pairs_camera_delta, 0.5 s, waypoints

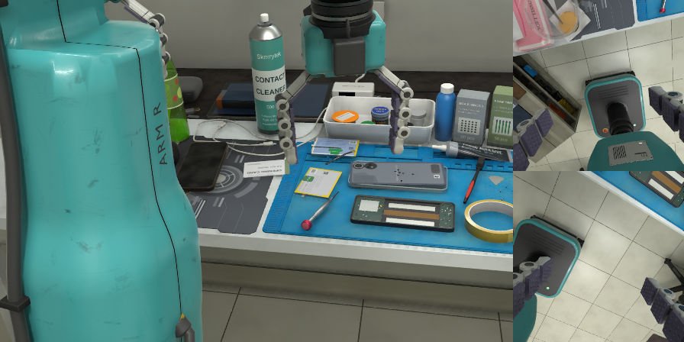R 103 -22 739, 8 85 52, 100 -10 0, 110. L -183 -117 807, 8 85 52, 97 5 -23, 116. Camera 1364, -8 -85 -52

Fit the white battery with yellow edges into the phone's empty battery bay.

R: position x=+2 y=-27 z=+179 rotation rx=-2.7 ry=-30.1 rz=-18.6 grip=-11 | L: position x=+0 y=+0 z=+0 rotation rx=+0.0 ry=+0.0 rz=-0.1
